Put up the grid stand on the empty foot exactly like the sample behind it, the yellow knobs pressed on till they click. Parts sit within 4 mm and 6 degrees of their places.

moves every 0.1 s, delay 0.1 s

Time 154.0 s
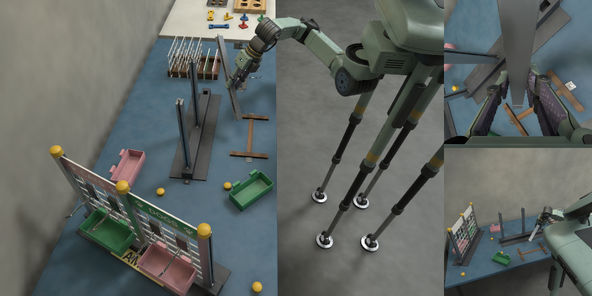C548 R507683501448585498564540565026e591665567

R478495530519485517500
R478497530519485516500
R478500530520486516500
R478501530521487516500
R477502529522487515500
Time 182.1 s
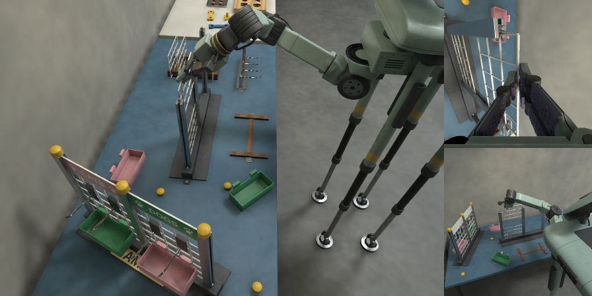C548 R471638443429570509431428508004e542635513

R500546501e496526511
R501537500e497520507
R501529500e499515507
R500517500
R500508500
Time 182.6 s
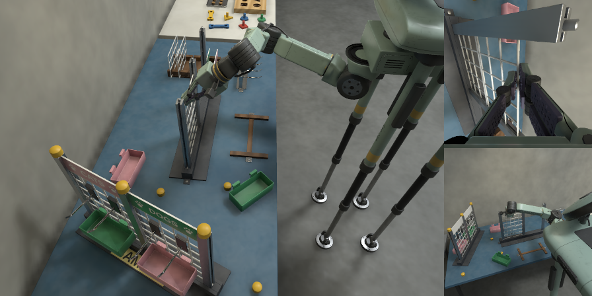C548 R471659444429570509430429508004e540647519

hold
hold
hold
R499501499500500500510
hold
R500501500
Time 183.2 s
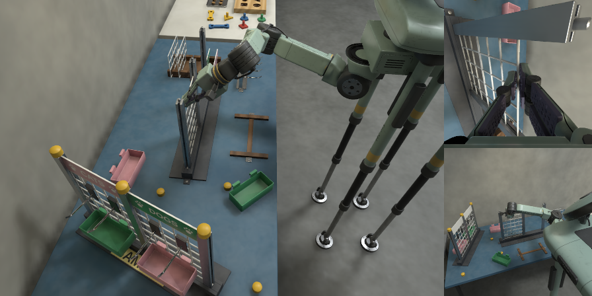C548 R471660443429570509431428508006e540648519

hold
R502498500
R509491499e503490501
R517483499e509476505
R519483502e510477507
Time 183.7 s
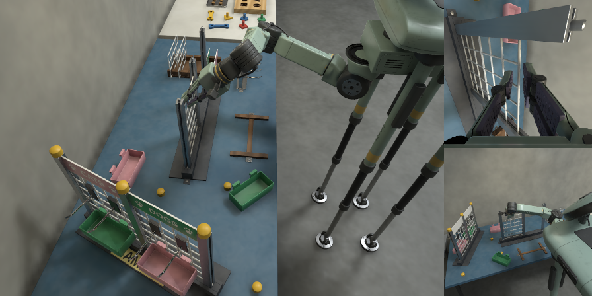C548 R474656443429570509431428508016e542643520

R517488509
R515496522
R517500535
R519503545e529497541
R519504549500501499500e535498545
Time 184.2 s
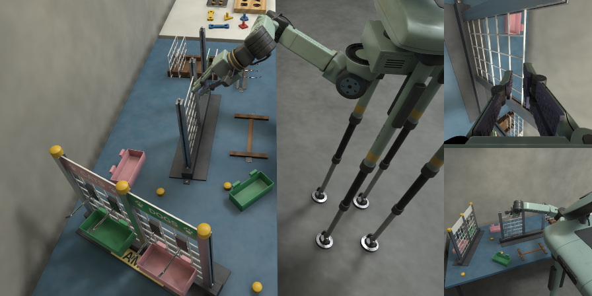C548 R484654457429570509431428508016e551640533

R519505551
R518506550
R516506551
R515506551500501499500
R514506551
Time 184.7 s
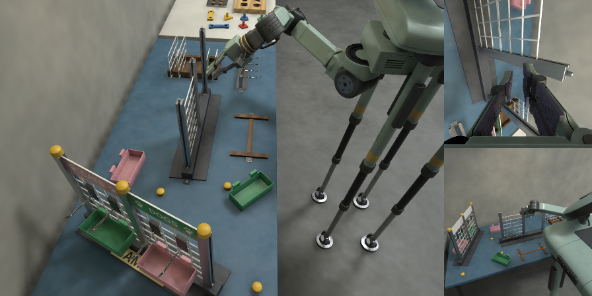C548 R493656481429570509431429509016e567645551

R513507553e539527529
R511507553500501500500
R509508552
R507508552500501499500
R504509553
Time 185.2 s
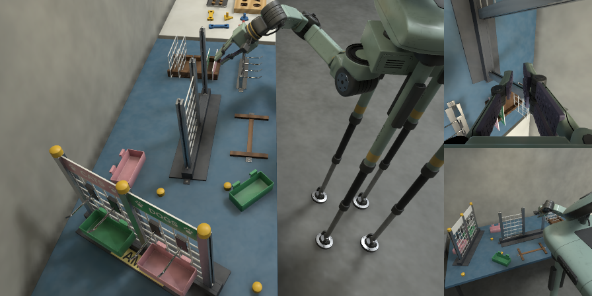C548 R500660512430570510430429510016e593661567

R500510553
R496511553500500499500
R492511553e520522504
R488512550
R483514547
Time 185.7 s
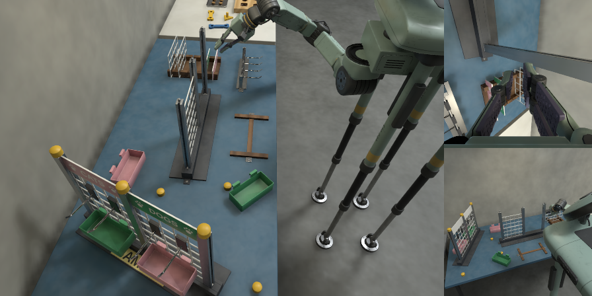C548 R498666538431571509429430510016e605671570

R478515546
R474516545501500500500
R470517543
R468517539
R466518536500500500500
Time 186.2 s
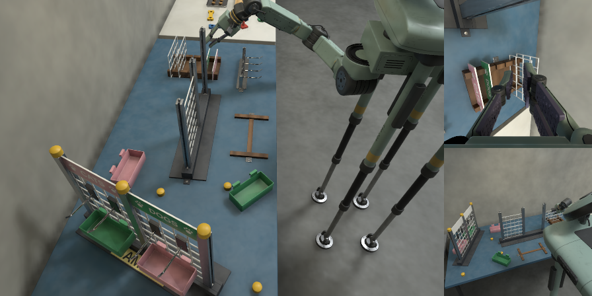C548 R483675564431572509429430509016e603677570

R464519534
R461520532501499501500
R460521530501499502500
R461521526
R467518519
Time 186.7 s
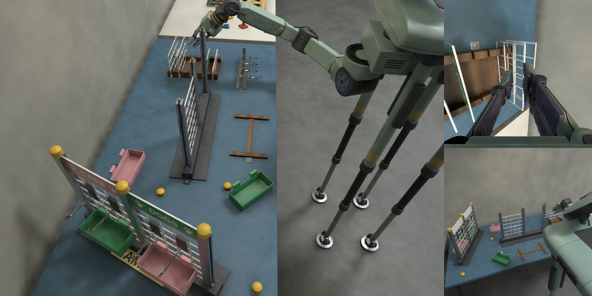C548 R465685581431572508429430508016e592677567

R475514512
R485507506
R494502501
R499499499500500501500
hold
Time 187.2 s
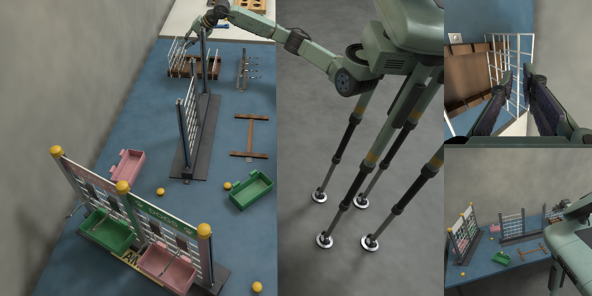C548 R457691586430571508429430508016e583677563

R498501499
R492507500
R486514501
R483517501
R485515501
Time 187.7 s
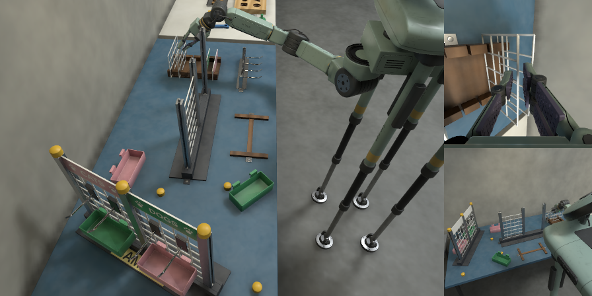C548 R453695586430571508429430508016e580678562

R491509501
R495504501
hold
hold
R500500500500501500484
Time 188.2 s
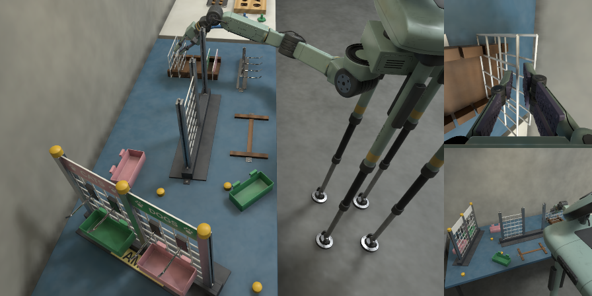C548 R449698586430571508430430508016e576678559

hold
R500500500500500500500
hold
hold
hold
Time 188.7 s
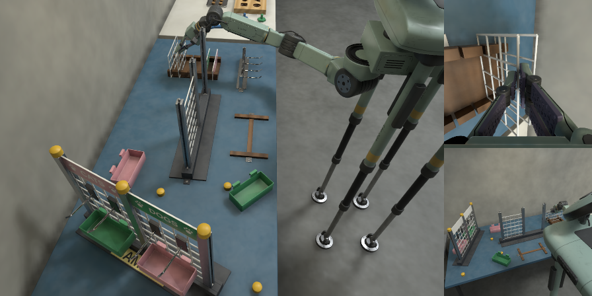C548 R449698586430571508430430508005e576678559

R500497500
R500485500
R500471499
R501461495e495481499
R502458489e496481499
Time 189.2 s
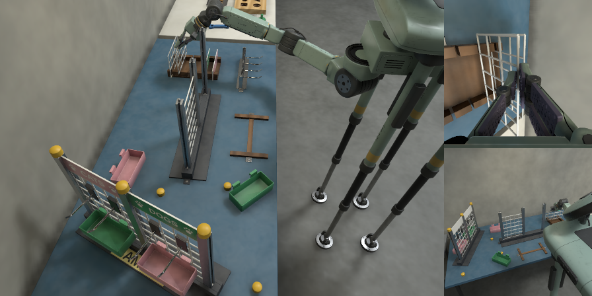C548 R449690586430571508430430509004e576675559

R503454480e497478500
R505453473e499479500
R507453469501501500500
R507455468
R507456467
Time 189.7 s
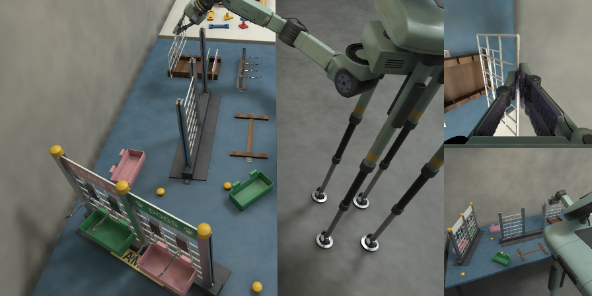C548 R451665573430571510430429509004e575664559

R507455465
R507456464
R508456464501499500500
R508457464
R508457464501499499500
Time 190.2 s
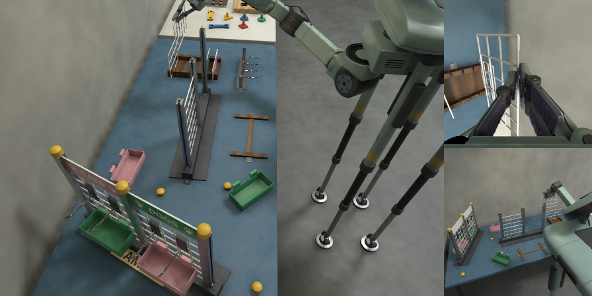C548 R455642554430571510430429508004e573650557

R508458464502499499500
R509458463
R510459462502499500500e492475483
R511460461502498500500
R512463459502498500500
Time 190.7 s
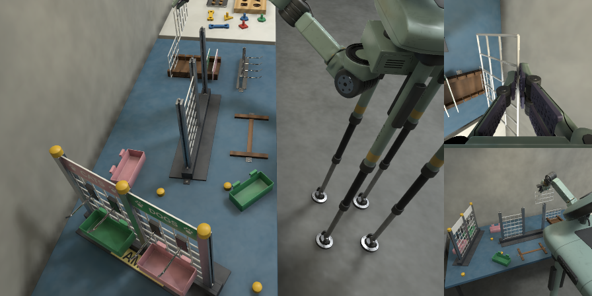C548 R460620534431571511429430505004e570635549

R515465457502498500500
R518472454
R520481453501500500500
R522494452
R523505454500501500500e498497496
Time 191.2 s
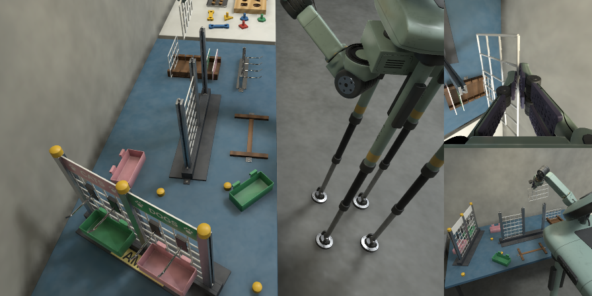C548 R469605510430571511429430502004e568623540

R520512464500502500500
R514515476499502500500
R508511487
hold
hold
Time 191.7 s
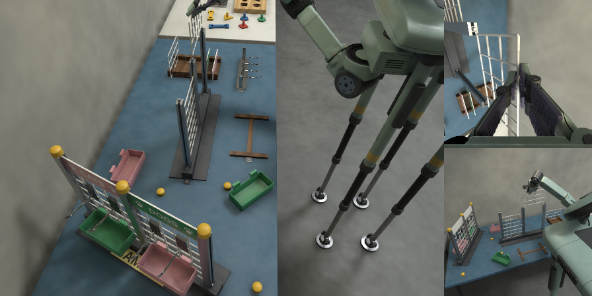C548 R477610495430570513429429504004e568623540

hold
R500504499502500501500
R500508498503500501500
R500509499
R500507499
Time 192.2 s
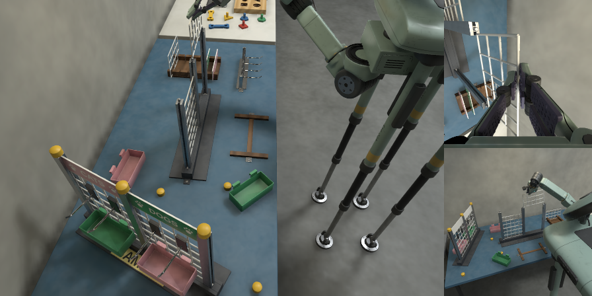C548 R477613495430570514430429503004e568623541

R500505498
R500502497
R500502499497500500500
R501503503495500500500
R501505506495500501500
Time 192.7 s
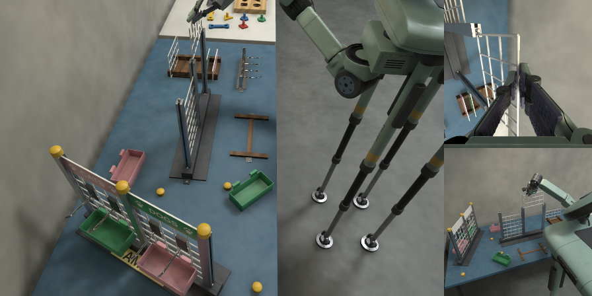C548 R477615494430570512430429505004e568624542

R501505506496500501500
hold
hold
hold
hold
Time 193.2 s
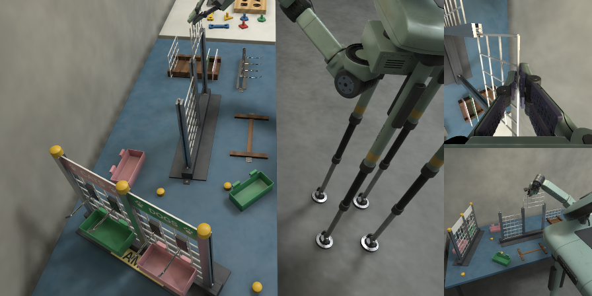C548 R477616496429570509430429508004e569628545

R500514501
R500530502
R499543502e501528516
R500550501
R500554500
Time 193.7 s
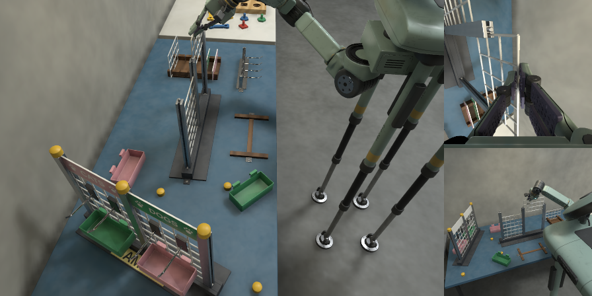C548 R477633497429570509431428508004e570638550

R500555500
R501556500
R501556501e504533511
R500555500
R500554500
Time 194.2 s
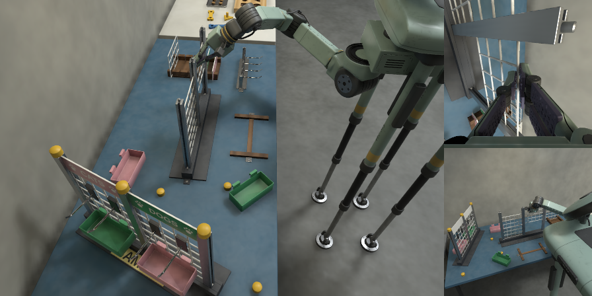C548 R477660497429570509431428508004e572651556

R501554500
R501554500
R500544500
R500535500
R501520500e502514501
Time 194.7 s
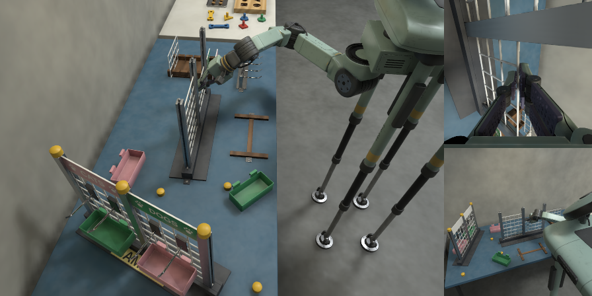C548 R477687497429570509431428508004e575666559

R501508501
hold
R500501500
hold
hold
R500501500500500500510
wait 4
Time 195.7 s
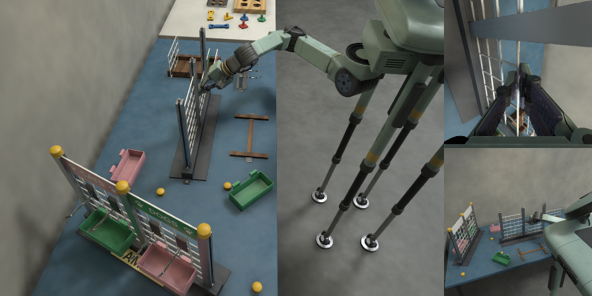C548 R477691497429570509431428508004e576670560

hold
hold
hold
R505495499
R514486498
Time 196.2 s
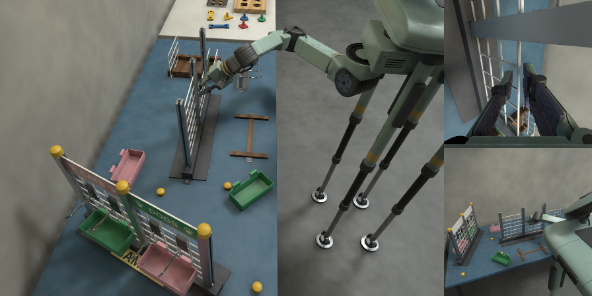C548 R477691497429570509431428508016e576670560

R519482501
R518483506
R518487515500500499500
R520490527
R521490538
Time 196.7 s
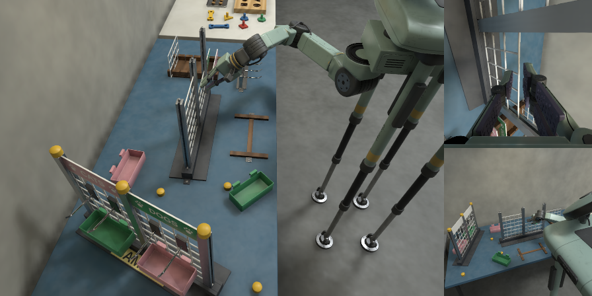C548 R486683499429570509430429508016e582667563

R520491545
R518492549500499499500e544512513
R515493550
R510493551
R504494551
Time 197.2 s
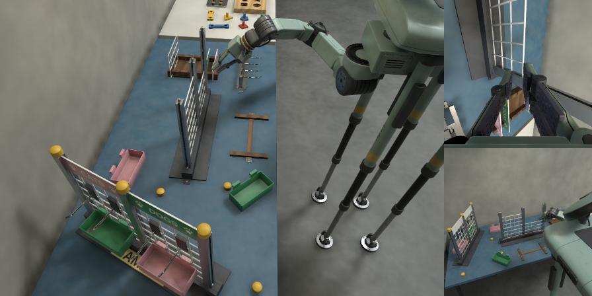C548 R496679523430571508430429507016e604671570

R496497551
R487499550
R478501547
R471503544500501500500
R466504540
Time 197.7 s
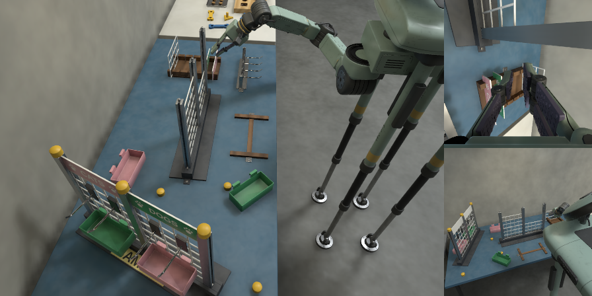C548 R493677550430571508429430507016e612674571

R462505536
R460506533
R458507532
R457508531500501501500
R457509530
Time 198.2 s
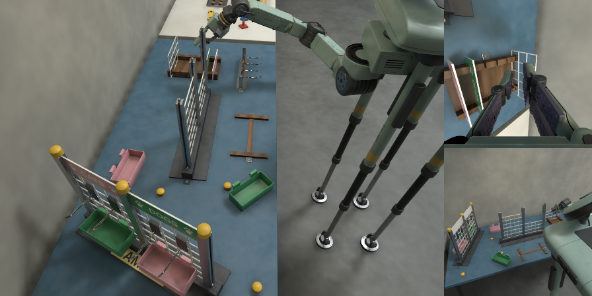C548 R473680570430571508429430508016e599672569

R457512528
R457514525
R461516520501500501500
R469517512
R480513506
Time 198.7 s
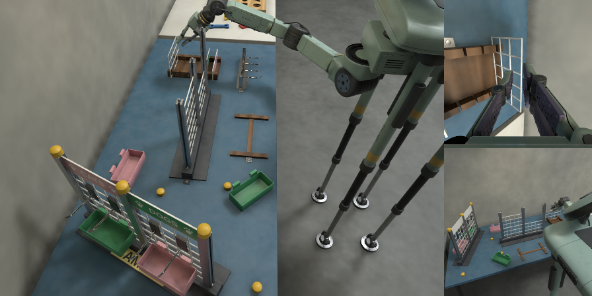C548 R450688586430571507429430508016e576670560

R490506501
R497501499
hold
hold
R493507501
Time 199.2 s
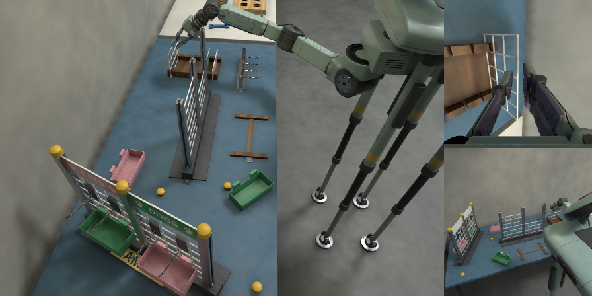C548 R446690587430571508430429508016e573670558

R486514501
R483518501
R485515501
R490509501
R495504500
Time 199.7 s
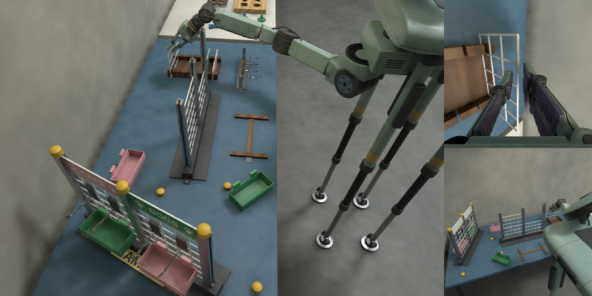C548 R440697587430571508430430508016e567671554

hold
R499500500
R500501500500500500484
hold
R500500500
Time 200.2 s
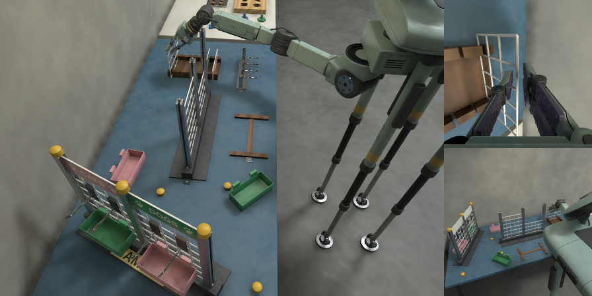C548 R439698587430571508430429508014e565671553

hold
hold
hold
R500497500
R500486500
